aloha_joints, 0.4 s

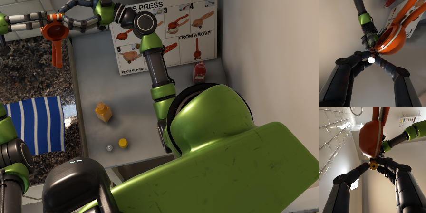R joints 21 12 98 92 -50 -156, 633 -199 486, 29 92 28, -95 31 -3, 15, tips 0 -17 145, 12 15 146, -12 16 147. L joints -14 45 76 42 -88 -109, 655 -138 505, -31 -92 -23, 72 -7 -69, 4, tips 0 11 145, 12 -12 145, -12 -8 146. Torso joints 819. Base. Camera 8 -57 1347, 26 -20 -94, -61 -79 0
[-0.245, 0.787, 1.328, 0.737, -1.542, -1.896, 0.03, 0.000, 0.011, 0.145, 0.012, -0.012, 0.145, -0.012, -0.008, 0.146, 0.366, 0.201, 1.718, 1.597, -0.874, -2.730, 0.12, 0.000, -0.017, 0.145, 0.012, 0.015, 0.146, -0.012, 0.016, 0.147, 0.819, 0.000, 0.000, 0.000]

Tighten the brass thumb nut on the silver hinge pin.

[-0.235, 0.746, 1.357, 0.841, -1.374, -2.169, 0.00, 0.000, -0.007, 0.136, 0.012, 0.005, 0.138, -0.012, 0.007, 0.139, 0.378, 0.225, 1.757, 1.343, -1.027, -2.267, 0.09, 0.000, -0.017, 0.145, 0.012, 0.009, 0.146, -0.012, 0.015, 0.146, 0.819, 0.000, 0.000, 0.000]
